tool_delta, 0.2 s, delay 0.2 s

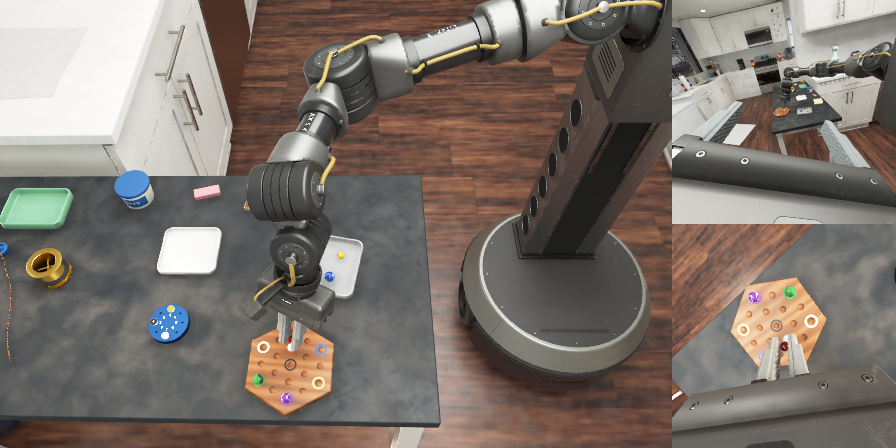R -104 816 337, -16 94 -29, -88 0 47, 12. L 639 462 324, -99 7 10, 12 41 91, 110. Camera 875, -3 83 56, 100 4 0

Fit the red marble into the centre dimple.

R518489510499500500488 L500500500
